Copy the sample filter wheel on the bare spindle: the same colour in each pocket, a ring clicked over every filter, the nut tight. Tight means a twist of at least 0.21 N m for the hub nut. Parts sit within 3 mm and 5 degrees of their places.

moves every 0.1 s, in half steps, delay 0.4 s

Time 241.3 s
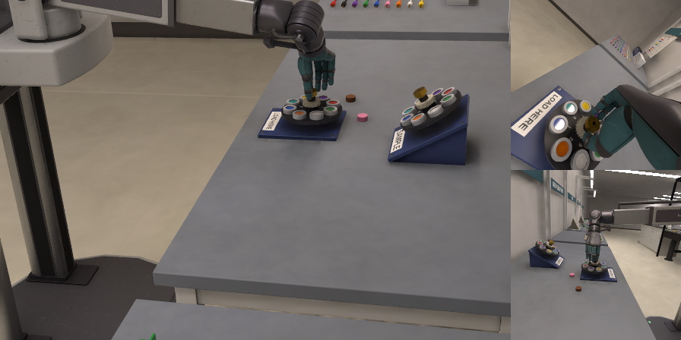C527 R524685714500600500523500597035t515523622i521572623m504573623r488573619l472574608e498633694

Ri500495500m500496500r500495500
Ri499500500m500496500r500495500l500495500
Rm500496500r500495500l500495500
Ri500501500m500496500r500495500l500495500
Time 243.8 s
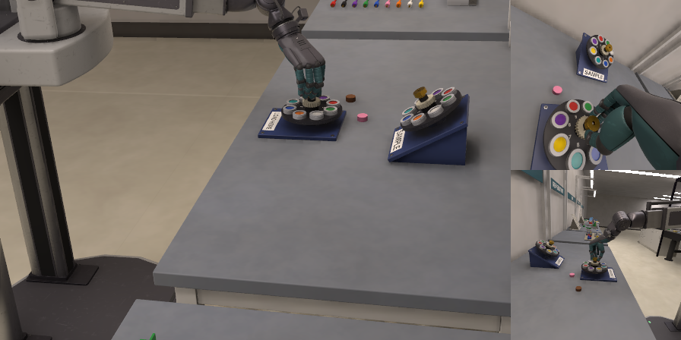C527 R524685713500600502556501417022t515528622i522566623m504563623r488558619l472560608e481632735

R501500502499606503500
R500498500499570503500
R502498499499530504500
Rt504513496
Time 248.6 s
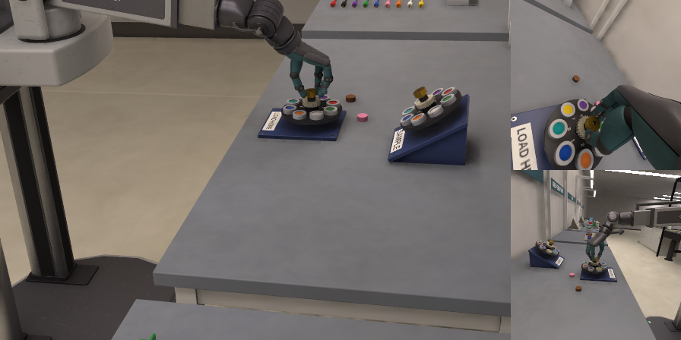C527 R524685714499600501595500532021t514529622i521566623m504564623r488559619l473561608e476632708

R499500498500582500500
R501500497498582501500i498478493
R501498497498582501500
R499498498498572501500
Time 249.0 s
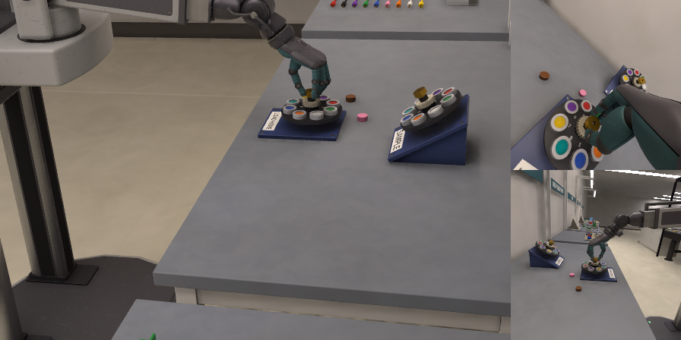C527 R524685714500600500596501474020t515529622i522566623m504563623r488559619l473561608e472632721

R499498498498558501500
R499498498500548500500
R499498496500546500500t507529487i499480494m501491496
R499498496501546502500t508531485i499478493m501490495
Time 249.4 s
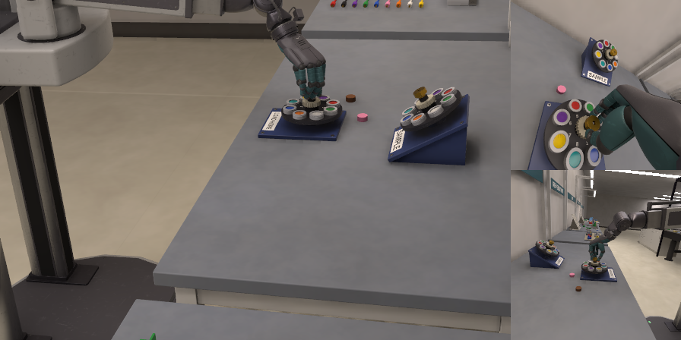C527 R524685714500600501565501424020t514530622i522566623m504563623r488559619l473561608e478632733

R499498498501546502500t509532485
R499498498500546500500
R499498498500546500500
R499498498501546502500t511532484
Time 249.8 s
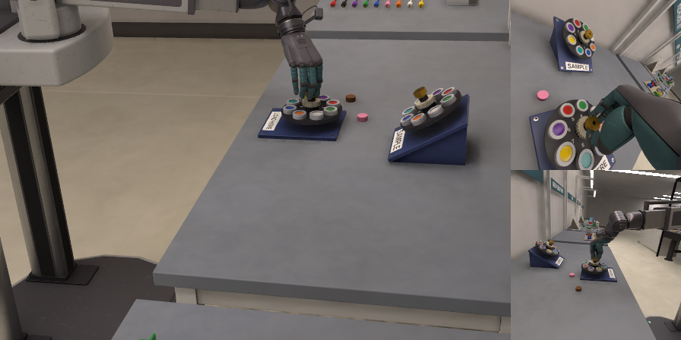C527 R524685714500600500532500405020t513530622i522566623m504564623r488559619l473561608e486632739

R499498498501544502500
R499498498501532502500t513532484i496478493
hold
hold
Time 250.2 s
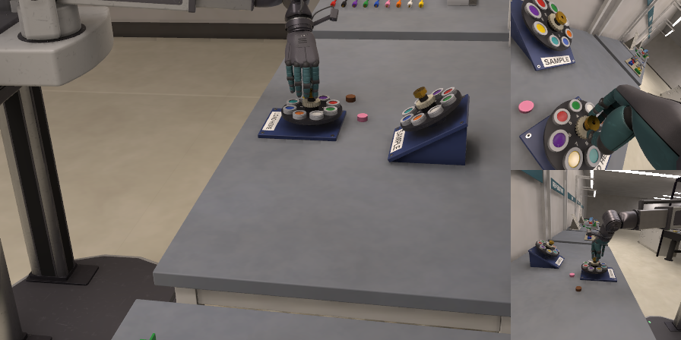C527 R524685714501600500499500400019t511530621i524565623m504563622r488559619l473561608e495632741

R501498497t513529488i496479494m500491497
R505500496t506514496i498491498m500496499
R505500496500498500500t499500500i501500500m501500500
Ri501501500m501500500r500501500l500501500
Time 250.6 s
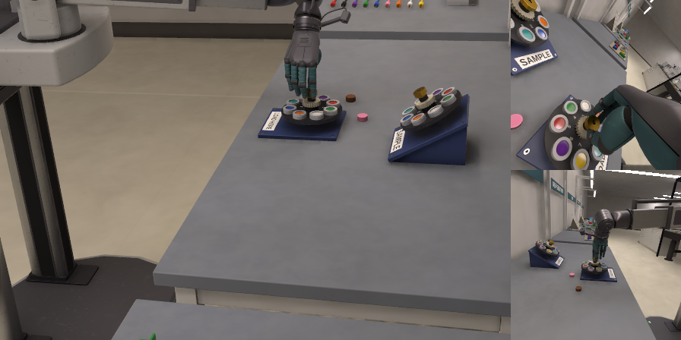C527 R524685714500600500477500403019t512530621i524565623m504564622r488559619l473561608e502633741

R503500497500496500500t500500499m500501500
R503500497500486500500t501500499i500501500r500502500l500502500
R502500499502452499500t501499499i500502500m500502499r500503500l500503500
R500500500502418499500t502496499i500506500m500506499r500507500l500507500
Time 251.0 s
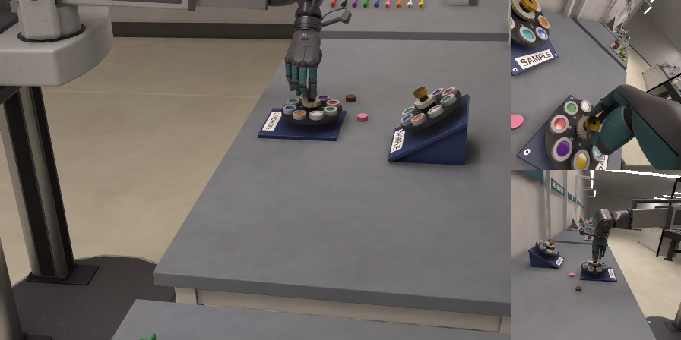C527 R524685714500600500477500403021t511529622i524565623m504564623r488559619l473561608e502633741

R500500500500400500500t504493500i498507500m501509499r500512500l500512500
R500500500500394500500t503495501i497505500m500507500r500509500
R500500500502392499500t502498501i497501500m500502501r500506500
R498500501501400497500t501501501m500499501
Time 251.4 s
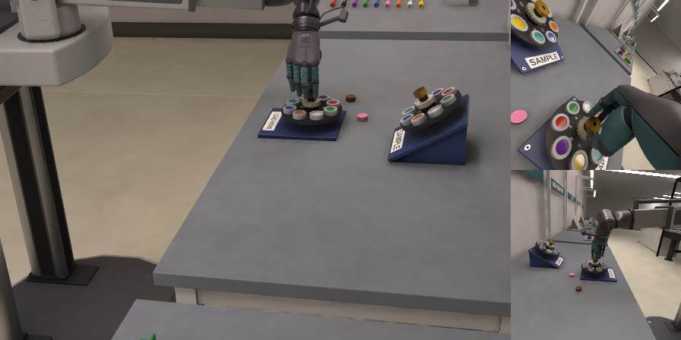C527 R524685714500600500493500400025t511527621i525567623m504567623r488561619l473563608e498632741

R499498498501436496500
Rm500499500
hold
hold
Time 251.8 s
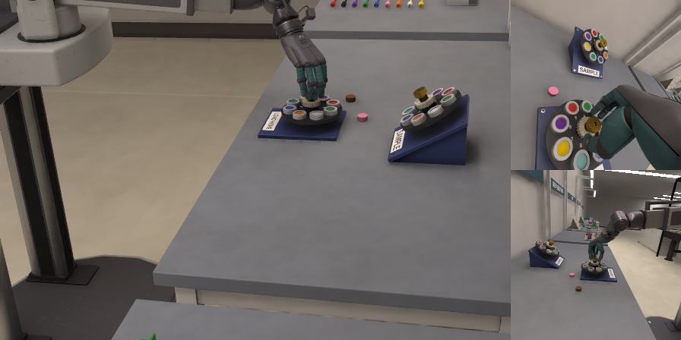C527 R524685714498600500562501422038t514521622i522573623m504574622r487572619l472574608e480632734

Rt500504500i500494500m500496500r500496500l500497500
Rt500506500i500492500m500495500r500495500l500496500
Ri500492500m500495500r500495500l500495500
Rt500505500i500492499m500495500r500495500l500494500
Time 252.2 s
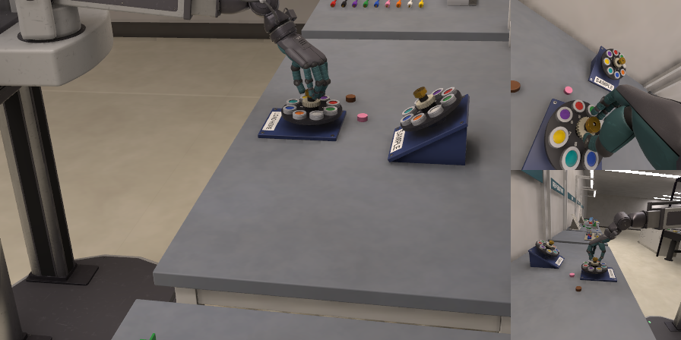C527 R524685714500600500582500442035t515522622i521572623m504573623r487573619l472575608e475632729

Rt500500499i500497500m500495500r500495500l500494500
Rm500495500r500495500l500495500
Rt501508498i499495499m500499499r500494500l500494500
Rt502522493i499488497m500496498
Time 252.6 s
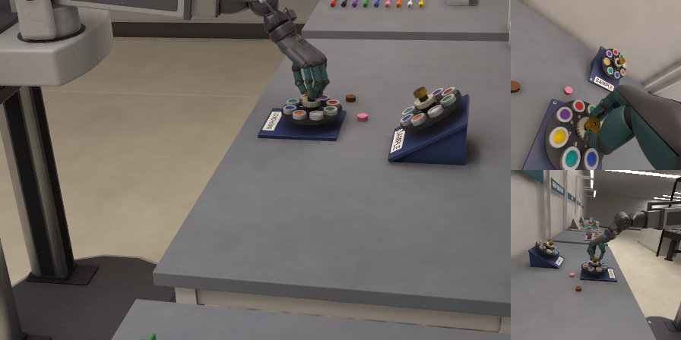C527 R524685714500600500581500442025t515527622i521566623m504568623r487568619l472570608e475632729

Rt504533487i499481495m500492497
Rt503530488m501492497
Rt503528488m501491497r500499500
Rt503529487i498481494m501491496
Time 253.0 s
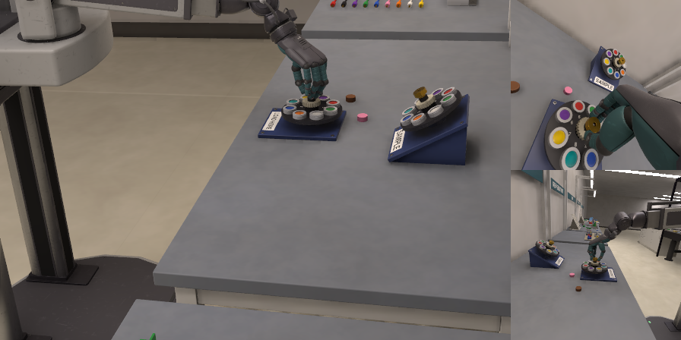C527 R524685714500600500581500442023t515527622i521565623m504566623r487561620l472563608e475632729

Rt504533485i498479494m500490496
hold
Rt504532485
Rm501490496
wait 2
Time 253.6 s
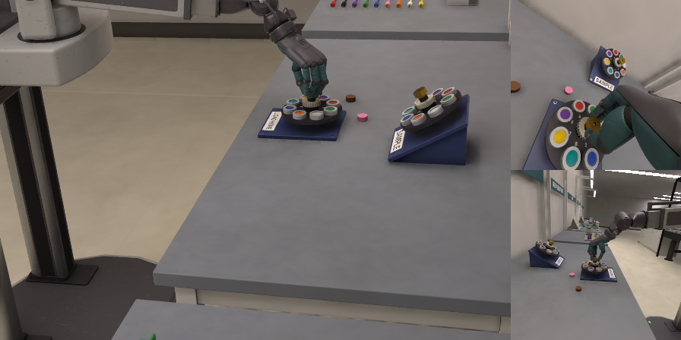C527 R524685714500600500581500442020t515530622i522564623m503565623r488559619l472561608e475632730

R501500497500510500500
R501500497500528500500
R501500497500542500500
R501500497500548500500
R501500496501550502500
R499500496499550503500t510532485m501488496
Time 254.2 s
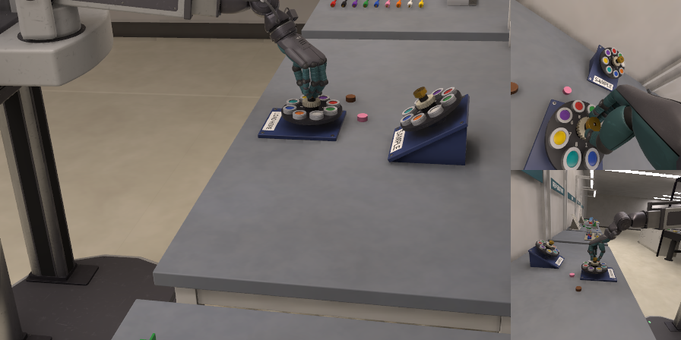C527 R524685714500600500578500438020t514529622i523563623m504565623r488559619l472561608e475632730

R498500494498550501500
R498500494500550500500t514532485i496483494m500487495
R496500495501540502500t515533484
hold
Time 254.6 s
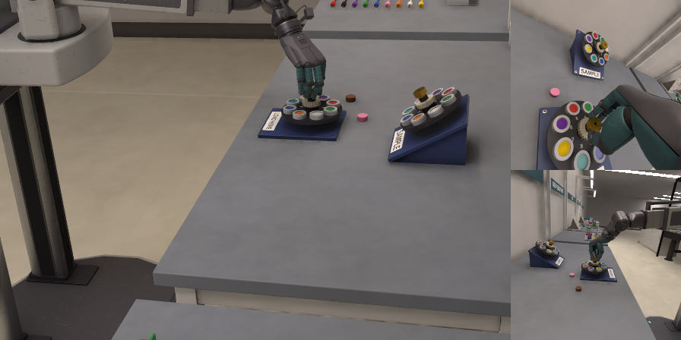C527 R525685714500600501552501415019t508530621i524561623m504567623r488559619l472561608e481632736

Rt517533484
hold
hold
Rt505518494i499491498m501494498
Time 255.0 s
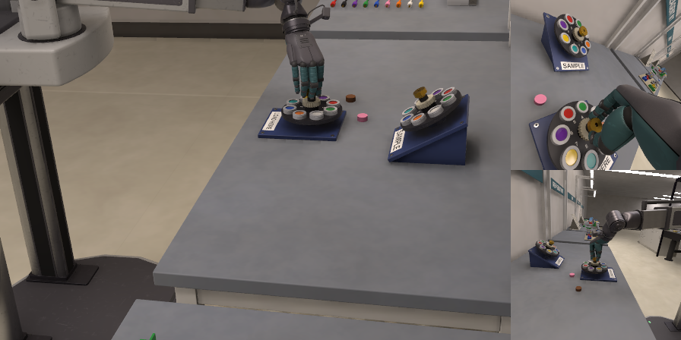C527 R525685714500600500525500403019t507530621i522561623m503567623r488559619l472561608e489632740

Rt486494501i501501500m500501500
R489500500501498502500t484481507r500501500l500501500
Rt484480507i500504501m500503501
Rt484480506m500502500r500502500l500502500
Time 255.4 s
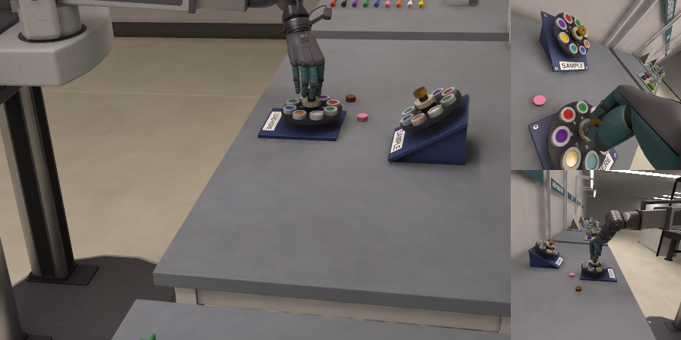C527 R526685714500600500525500403005t526542617i521560622m503565623r488559619l472561608e490632740

R488502502501498502500t484480505i500503500m500502500r500502500l500502500
Rt481472505i500505500m500505500r500506500l500506500
Rt484466505i500510500m500508500r500511500l500511500
R492508496500498500500t482472502i500509500r500511500l500511500
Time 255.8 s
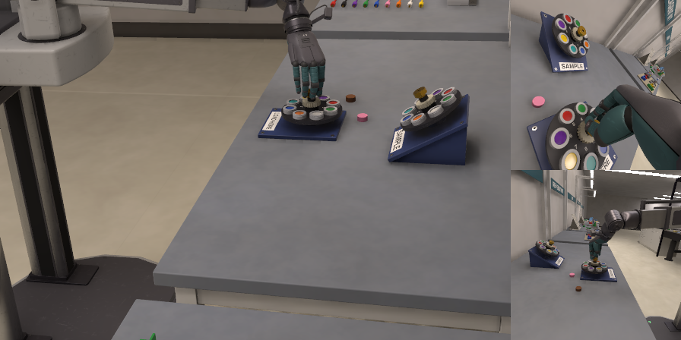C527 R526685713500600500525500403004t527546616i521562623m503567623r487560620l472562608e490632739

Rt497493500i500505499m501502499l500507500
Rt503506500i500501500m501499500
Rt506511500m500498500
Rt505508500m500498500
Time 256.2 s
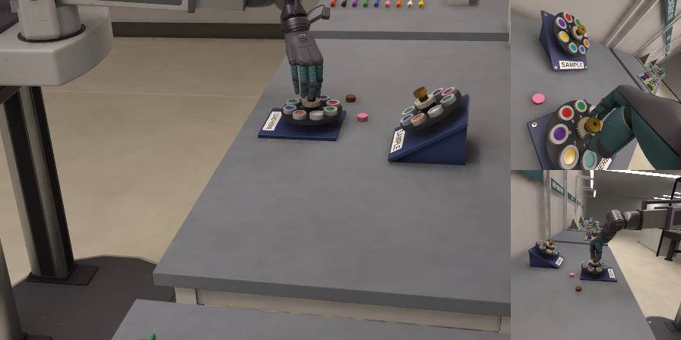C527 R524685714500600500525500403040t511517622i521570623m503574623r487568620l472570608e489632740

hold
R500500500500482500500m500499500
R500500500501446502500t501501500
R500500500503418501500
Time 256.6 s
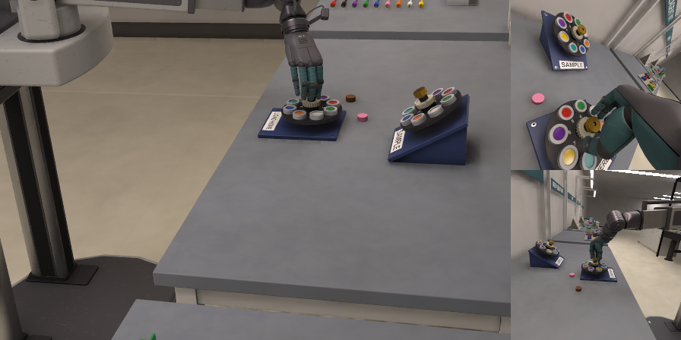C527 R524685714500600500526500403039t513520622i521573623m504574623r487573620l472575608e489632739

R500500500502406499500
R499498498501422497500
R499498498501458497500
hold
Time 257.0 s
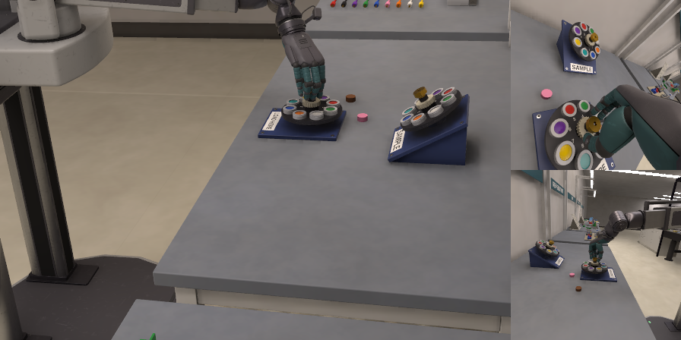C527 R524685714499600500549501413036t515522622i521573623m504573623r487573620l472575608e485632738

hold
Rt500501500i500496500m500499500r500498500l500499500
Rt500504500i500493500m500495500r500495500l500496500
Ri500492500r500495500l500495500
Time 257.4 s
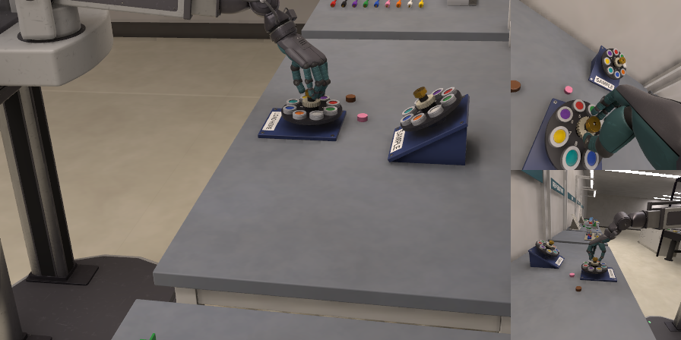C527 R524685714499600500582501443035t515522622i521573623m504573623r487573620l472575608e475632730

Rt500504500i500492499m500495500r500495500l500494500
Rt500504500i500497499m500495500r500495500l500494500
Rt500504500m500495500r500495500l500494500
Rt500499500m500499500r500494500l500494500
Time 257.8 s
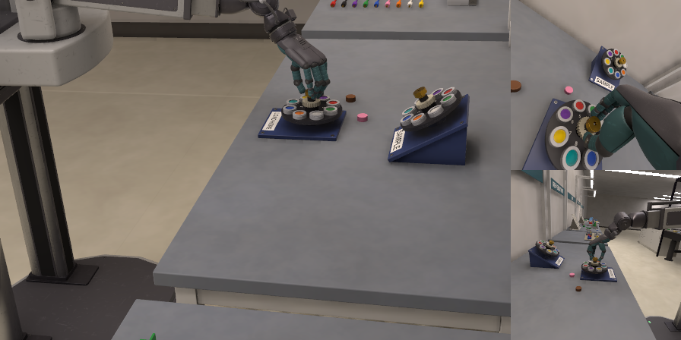C527 R524685714500600500582500443030t515524622i521568623m504570623r487570620l472572608e475632729

Rt501511497i499492499m500497499
Rt502523491i499485497m500494497
Rt504532485i499479494m501490496
hold
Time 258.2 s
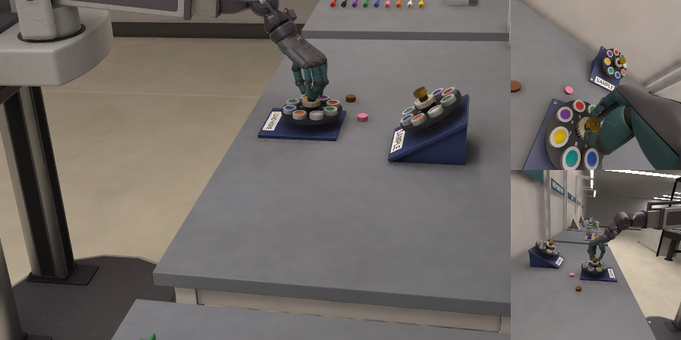C527 R524685714500600500582500442024t515527622i522566623m504566623r487564620l472565608e475632729

Rt504531486i498478493m501488496r500498500l500498500
Rt503524490i498482495m500490496
Rt502521492i499484496m500491497
hold
hold
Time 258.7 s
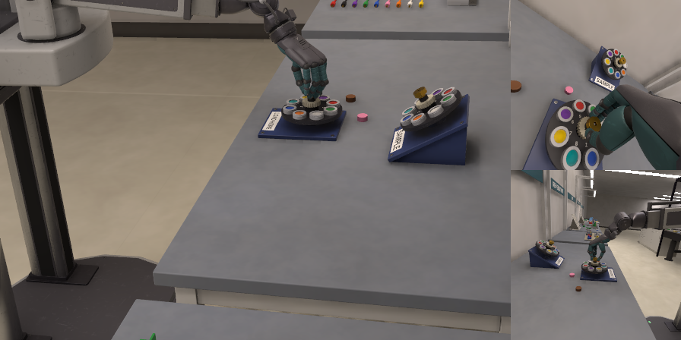C527 R524685714500600500582500443020t515530621i521565623m504566623r488559620l472561608e475632729

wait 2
R501500497500502500500
R501500497500520500500
R501500497500540500500
R501500496498550501500
R501500496498552501500t505522492
R501500496500552500500t508526490i497484496m501489496
R501500496500550500500t509529487i497482494m501488495
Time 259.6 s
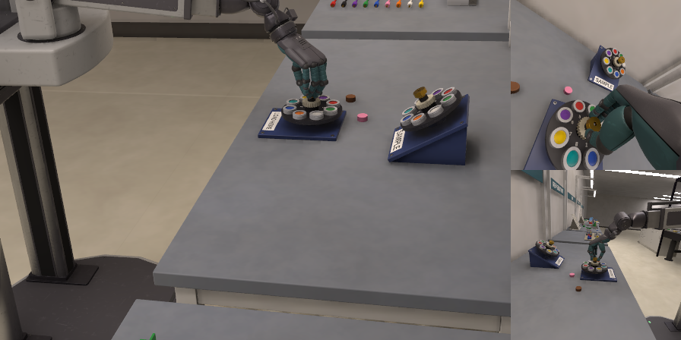C527 R524685714500600500579500438021t514529621i523564623m503566623r488558620l472560608e476632730

R498500494499534503500t510532485i497482494m501487495
R496500495499516503500
Rt512532485
hold
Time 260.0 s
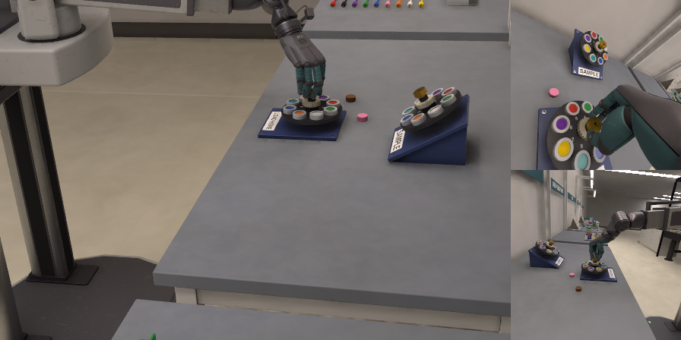C527 R525685714501600500551500414020t511530621i523562623m504566623r488558620l472560608e482632737

Rt510526490i498487496m500488496
R494500496501500502500t504511497i499495499m500496499
R494500494t494498500i500501500m500501500
R494500494500498500500r500501500l500501500
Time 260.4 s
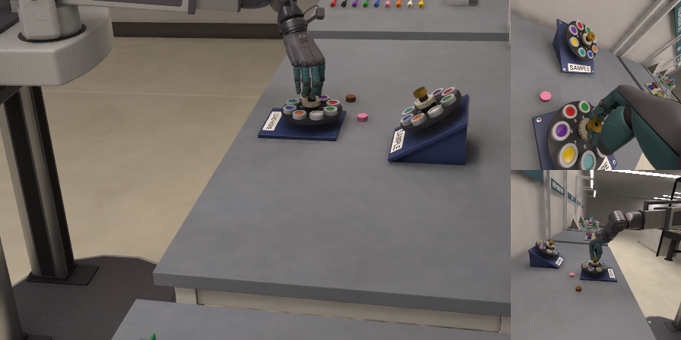C527 R525685714500600500537500407019t510530621i522561622m504567623r488558620l472560608e486632739

Rt495499500i500501500m500501500r500502500l500502500
Rt496500499
R499502498501496502500t498499499i500501500m500503500r500503500l500503500
Rt500495499i499506500m500506500r500508500l500508500
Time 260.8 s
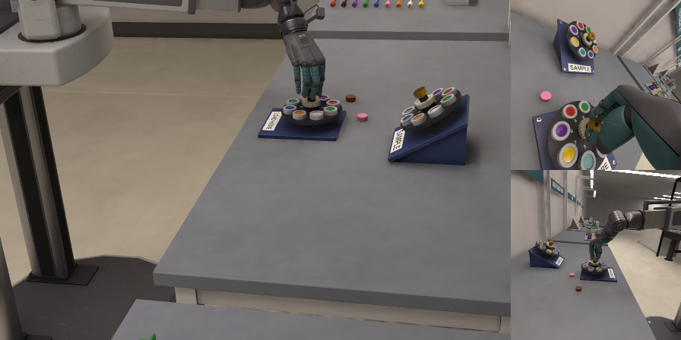C527 R525685714500600500538500407020t516529622i523562623m504568624r488558620l472560608e486632739

Rt503493499i499509499m500506499r500511500l499512500
Rt504496500i498508499m500503499l500510500
Rt503499501i499503500m500500499r500506500
R502500499502498499500t502501501l501502500
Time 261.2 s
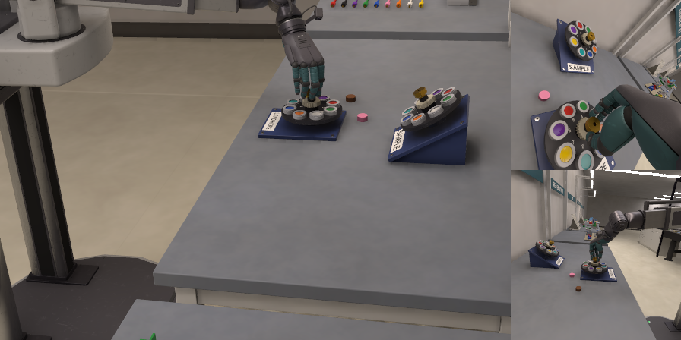C527 R524685714500600500539500408026t511526622i523565623m504569624r488561620l472562608e485632738

R500500500502474499500t501502501
R500500500500444500500m500499500
R499498498500428500500
R499498498502428499500
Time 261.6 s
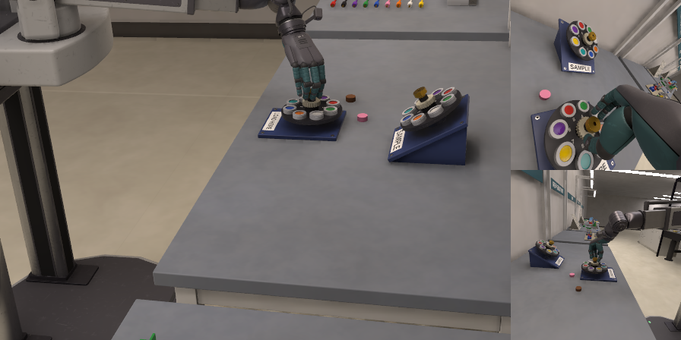C527 R524685714500600500540500408038t514521621i521574622m504574623r487571620l472574608e485632738

R499498496501452497500
R501500496499480498500
hold
R502500499
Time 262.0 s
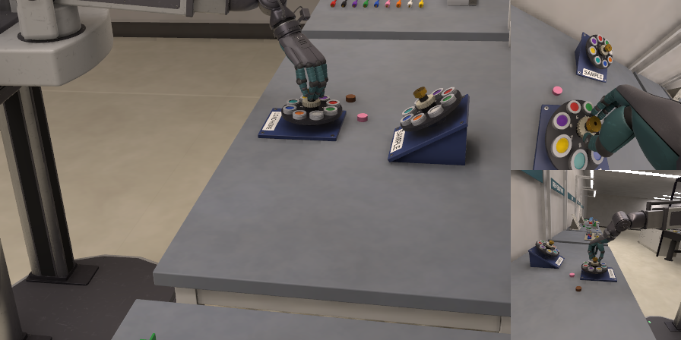C527 R524685714499600500567501426035t515523622i521573623m504573622r487573620l472575608e479632733

Rt500502500i500499500r500498500l500499500
Rt500505500i500496500m500496500r500494500l500496500
Rt500505500i500496500l500496500
Rt500505500i500496500m500496500r500494500l500494500
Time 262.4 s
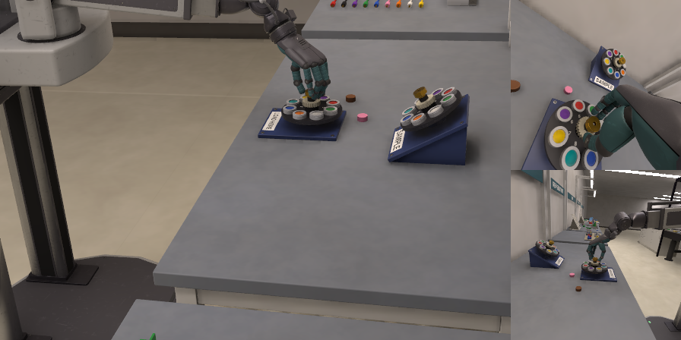C527 R524685714500600500582500442035t515523622i521573623m504573622r487573620l472575608e475632729

Rt500505500i500496500m500496500r500494500l500494500
Rt500500499i500496500m500496500r500494500l500494500
Ri500495500m500496501r500494500l500495500
Rt501506498i500497499m501500500r500499500l500498500
Rt502520494i499491498m500497499
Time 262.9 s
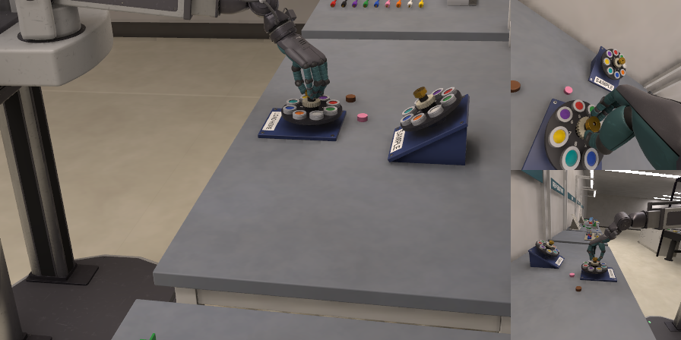C527 R524685714500600500582500442027t515527622i521569623m504569622r487567620l472570608e475632729

Rt504532488i499485496m500494497
Rt504535484i499482494m500491496
Ri499480494m501490496
Rm501489496r500499500l500499500
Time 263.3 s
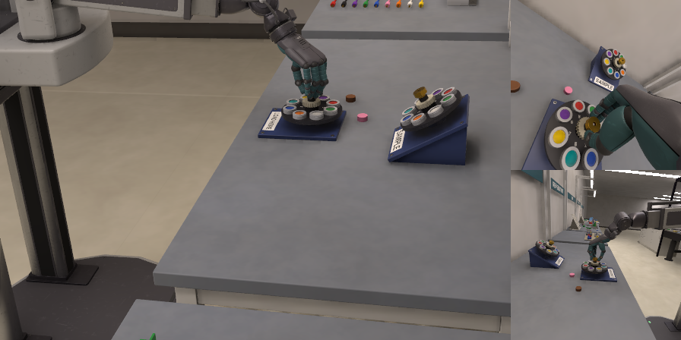C527 R524685714500600500582500442024t515527622i521566623m504566623r487560620l472563608e475632729

hold
hold
hold
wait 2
R503502497502502499500
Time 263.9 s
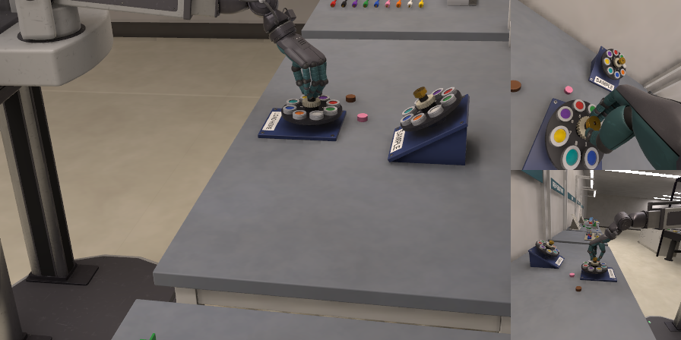C527 R524685714500600500582500442021t515531622i521566623m504566623r487561620l472563608e475632730

R503500497500518500500
R503500497500538500500
R502502495500552500500
R502500495500554500500
R500500494500554500500t509532485m500487495
R500500494498552501500t512532485
R500500494499536503500
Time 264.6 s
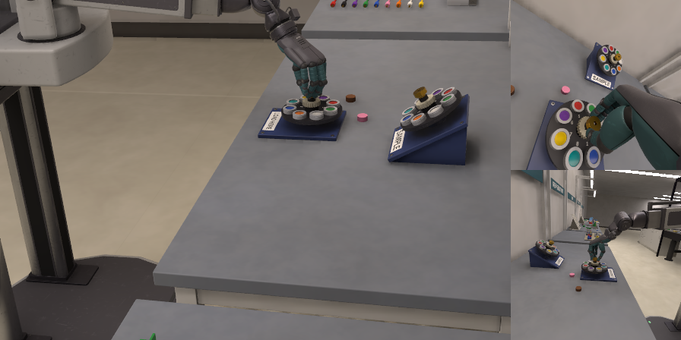C527 R524685714500600500574500432021t513531622i521566623m504567623r487561620l472563608e476632732

Rt516532485m501486495
hold
R495500493
Rt510527488i498487496m500489495
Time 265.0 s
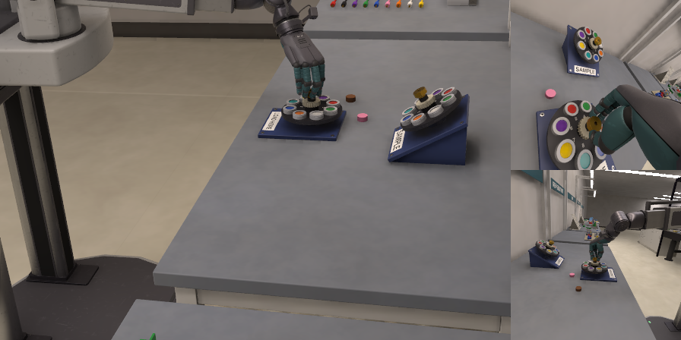C527 R524685715501600500544500410020t507531621i522564623m504568623r487561620l472563608e484632738

Rt504511497i499495499m500496499
R495500493500502500500t496499500i500501500m500501500
R494500494500500500500r500501500l500501500
Rt495499499i500501500m500501500r500502500l500502500
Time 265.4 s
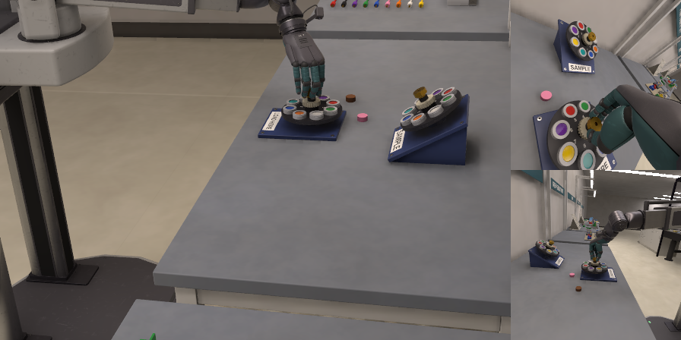C527 R525685715500600500539500408020t512531622i522563623m504568623r487561620l472563608e486632739

Ri500501500m500502500
R499500498500498500500t499499499i500502500m500503500r500503500l500503500
Rt500494500i499506500m500506500r500508500l500508500
R501500497t502492500i499509500r500509500l500509500
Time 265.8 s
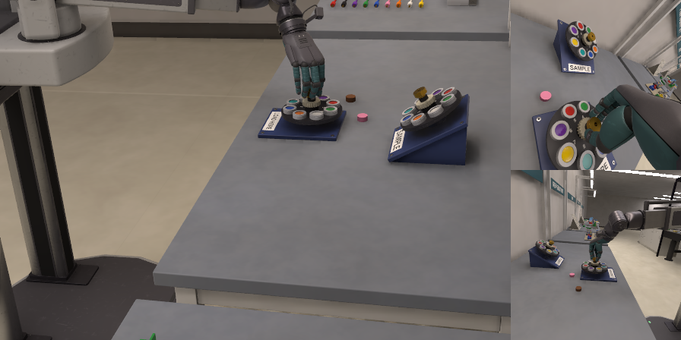C527 R524685714500600500539500408024t514528623i522565623m504568623r487561620l472563608e485632738

Rt503495500i499506500m500502500r500508500l500508500
Rt503499500i499502500
R502498499t502500500r500503500l500503500
R502472499t501499500i500501500m500501500r500503500l500503500
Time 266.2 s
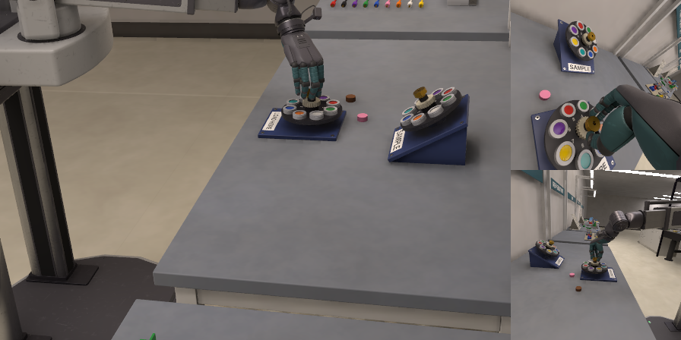C527 R524685714500600500540500408029t511526622i522569623m504572623r487565620l472567608e485632738

R497442499i500501500
R481422500501492502500
R465414504501482502500
R459412504500480500500
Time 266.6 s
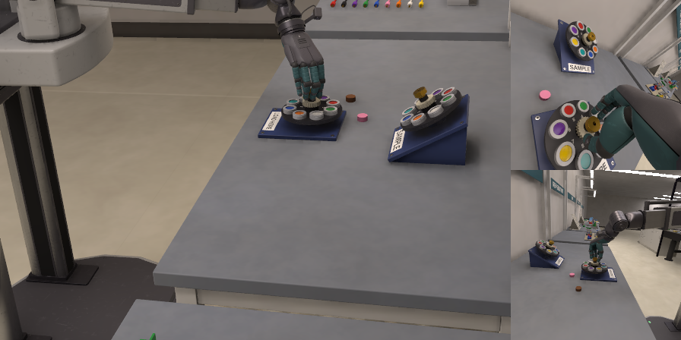C527 R524685714500600500540500408038t514521622i521574623m504574623r487573620l472575608e485632738

R462414505500482500500
R465432504500484500500
R469454503500486500500
R481478500501490502500
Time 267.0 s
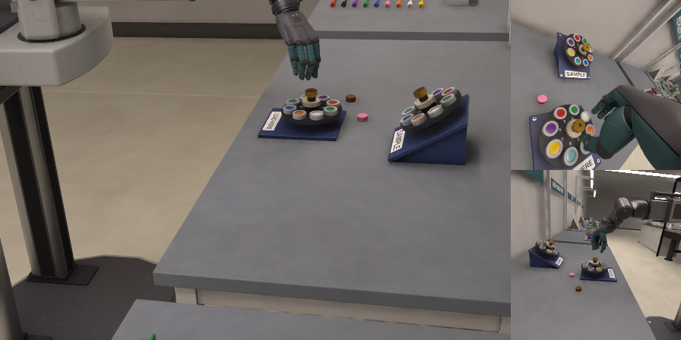C527 R520670715500600500545500411040t515520622i521575623m504575623r487576620l472577607e480620738

hold
R501500497
hold
hold
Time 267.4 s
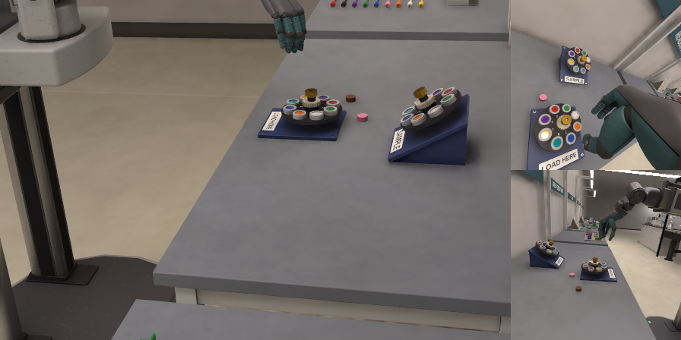C527 R513655716501600500555500417040t514520622i521575623m504575623r487576620l472578607e469608737

hold
hold
hold
hold
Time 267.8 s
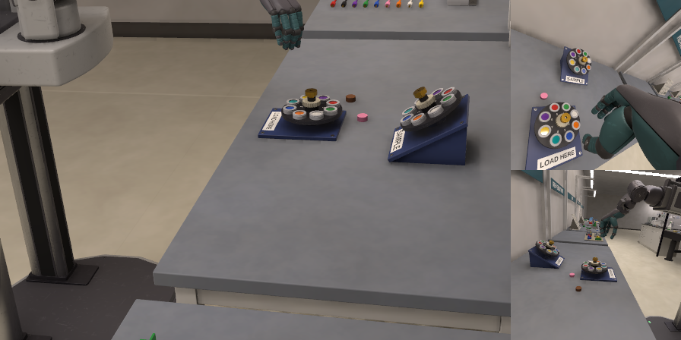C527 R512654716500600500557500418040t514520622i521575623m504575623r487576620l472578607e468607737

hold
hold
hold
hold
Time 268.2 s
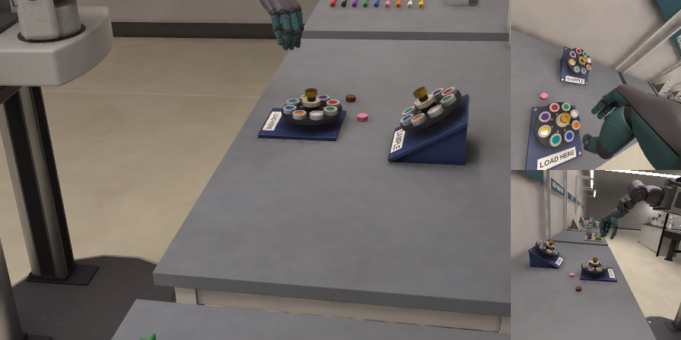C527 R512654716500600500557500418040t514520622i521575623m504575623r487576620l472578607e468607737

hold
hold
hold
hold
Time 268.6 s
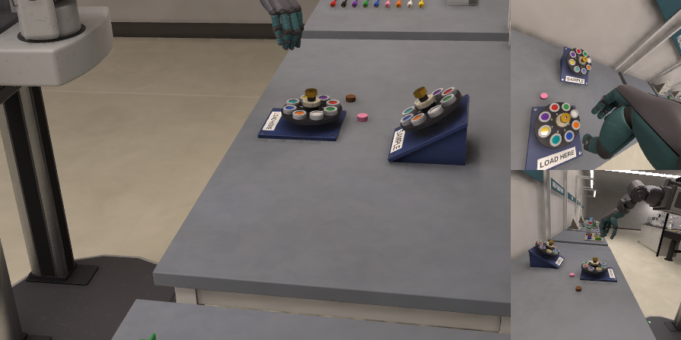C527 R512654716500600500557500418040t514520622i521575623m504575623r487576620l472578607e468607737

done
